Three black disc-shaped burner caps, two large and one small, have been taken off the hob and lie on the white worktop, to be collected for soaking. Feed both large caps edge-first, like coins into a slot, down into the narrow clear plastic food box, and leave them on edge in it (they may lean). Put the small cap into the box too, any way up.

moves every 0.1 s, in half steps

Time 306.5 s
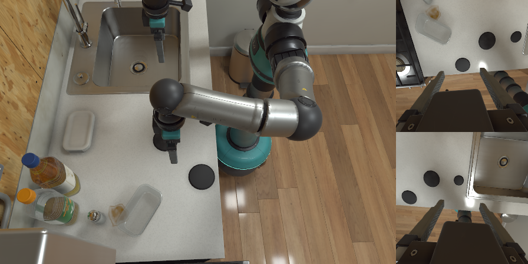C564 R476674405500600500496500600080e506626465 L488676325501600500497500600080e554627320

hold
R500496500 L500496500
R500484500e500484500 L500484500e500484500
R500470500e500468500 L500470500e500468500
R500458500e500458500 L500458500e500458500
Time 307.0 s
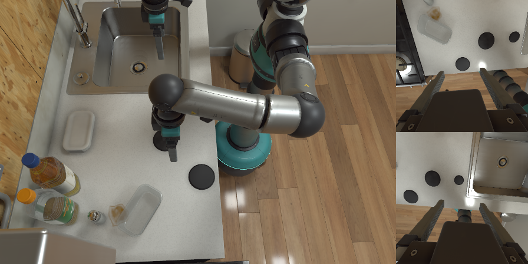C564 R476669405500600500496500600080e506622465 L488671325501600500496500600080e554624320

R500450500e501456498 L500450500e499454502
R500448500e501456498 L500450500e499454502
R500456500e500458500 L500456500e500458500
R500458500e500458500 L500458500e500458500
R500460500e500458500 L500460500e500458500
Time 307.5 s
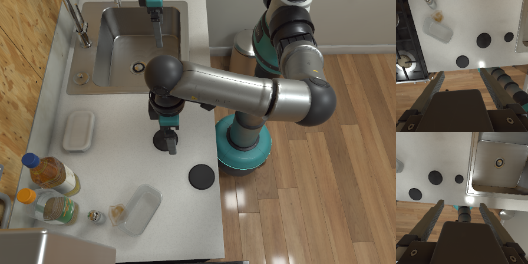C564 R476656406500600500496500600080e506610465 L488659325501600500496500600080e554612320

R500460500e500458500 L500458500e500458500
R500460500e500458500 L500458500e500460500
R500460500e500460500 L500460500e500460500
R500460500e500460500 L500462500e500462500
R500468500e499462502 L500468500e501464498
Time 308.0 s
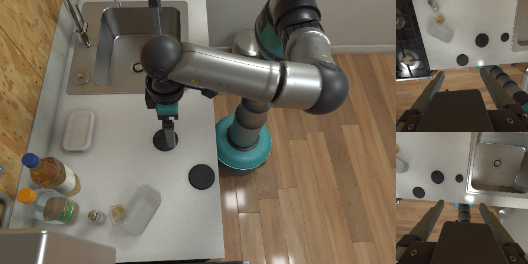C564 R476645405500600500496500600080e507599465 L488648325501600500497500600080e554601320

R500480500e497472503 L500482500e501474496
R500494500
hold
hold
hold
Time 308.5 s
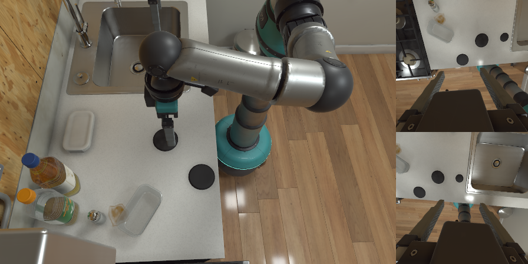C564 R476644405500600500496500600080e506596465 L488647325501600500497500600080e554597319

hold
L502506499502496501500
L504516501505490505460
L506528500511482510460
L510538499516476512460
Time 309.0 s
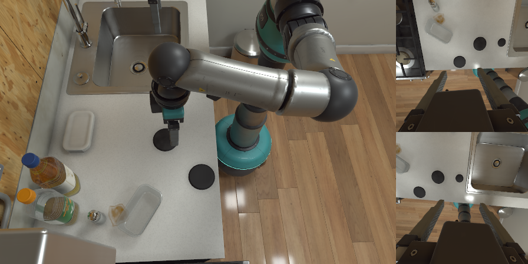C564 R476644406500600500496500600080e506596465 L489651325496600505487494599064e557601317

L510546499518472514460
L510548499518468514460
L513548501516470514460
L513546501516472514460
L509544504516474512500e503662487
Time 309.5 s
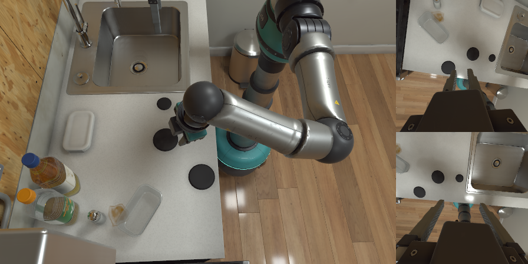C564 R477644405500600500496500600080e506596465 L492663325478596518463475589019e567627307

L507544502516474512500e497652505
L510550499518472512500e513630517
L514560498518470512500e533608524
L516574500518470514500e554594531
L516588500518468514500e569592542
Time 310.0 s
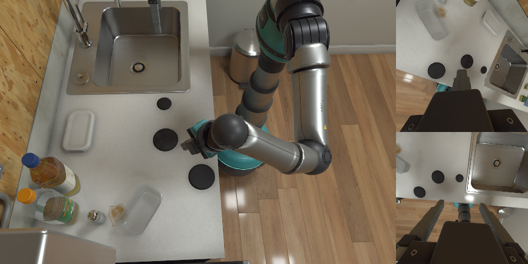C564 R476644405500600500496500600080e506596465 L495680326460588525445455571000e573662312

L518598499516468514500e569596556
L518602499516470514500
L518604499518470514500
L518606499518470514500
L518606499516470514500
